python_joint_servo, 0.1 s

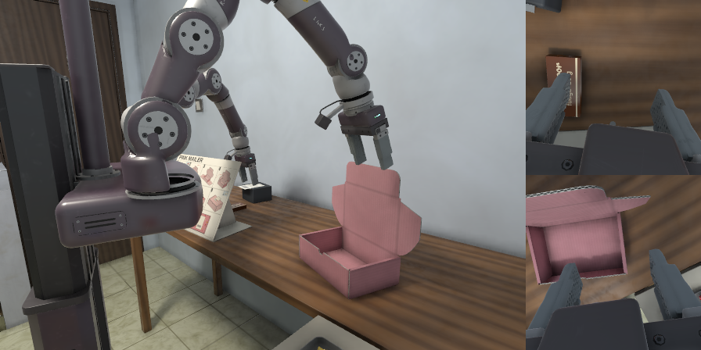R joints 5 26 -6 114 5 25 -11, 516 -219 328, 36 0 -93, 3 -100 1, 70. L joints 39 56 5 80 13 30 -39, 483 497 144, 19 2 -98, 18 -98 2, 83. Torso joints 798. Base. Camera 15 -761 446, 38 90 -20, 92 -40 -3
right.servo_j([0.087, 0.457, -0.107, 1.991, 0.085, 0.438, -0.189])
right.gripper.move(0.070)
left.servo_j([0.677, 0.982, 0.091, 1.394, 0.220, 0.520, -0.676])
left.gripper.move(0.083)
torso.move(0.798)
base.move(0.000, 0.000, 0.000)

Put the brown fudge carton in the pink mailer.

right.servo_j([0.087, 0.457, -0.107, 1.990, 0.083, 0.438, -0.187])
left.servo_j([0.758, 1.047, 0.102, 1.352, 0.186, 0.514, -0.691])
